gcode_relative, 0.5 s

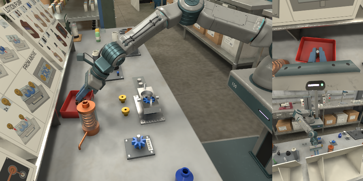R 843 -42 848, 69 3 -73, 5 -100 0, 10. Base. Camera 681 594 1296, -8 -81 -57, -99 13 -4

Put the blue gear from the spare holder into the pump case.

G91 G1 X0.9 Y-0.5 Z14.8 A0.0 B0.0 C0.0 S30.1
